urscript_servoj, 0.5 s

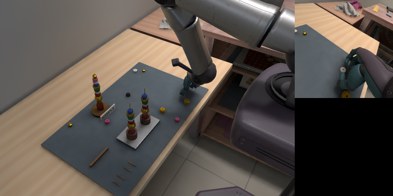R joints -6 77 -24 115 13 -39 72, 449 -179 787, 32 12 -94, 32 -95 -1, 17, tips 17 24 106, 17 69 108, 6 43 74, -10 40 66, -21 39 60. Torso joints 800. Base. Camera 60 566 1512, 45 -58 -68, -79 -61 -1
servoj([-0.1124, 1.3481, -0.4254, 2.0117, 0.2230, -0.6724, 1.2646])
rq_move(211)
set_thumb([0.017, 0.024, 0.106])
set_index([0.017, 0.069, 0.108])
set_middle([0.006, 0.043, 0.074])
set_ring([-0.010, 0.040, 0.066])
set_little([-0.021, 0.039, 0.060])
set_torso([0.800])
set_base([0.000, 0.000, 0.0000])

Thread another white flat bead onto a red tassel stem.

servoj([-0.0997, 1.4079, -0.4146, 1.9635, 0.2379, -0.6841, 1.2650])
rq_move(230)
set_thumb([0.017, 0.029, 0.106])
set_index([0.017, 0.064, 0.108])
set_middle([0.006, 0.043, 0.075])
set_ring([-0.011, 0.040, 0.066])
set_little([-0.021, 0.038, 0.060])
